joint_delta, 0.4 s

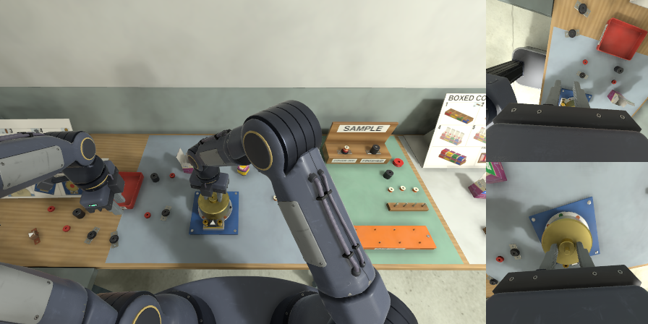R joints -43 65 -10 84 -9 45 56, 439 103 898, 0 0 -100, -19 -98 0, 37. L joints -1 4 -17 120 -23 52 97, 334 329 1037, 0 0 -100, 99 17 0, 24. Torso joints 584. Base. Head 0 52. Camera 48 2 1591, 61 0 -79, 0 -100 0

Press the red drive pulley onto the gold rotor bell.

R524417484558497514480515 L500500500500500501501501 B500500500
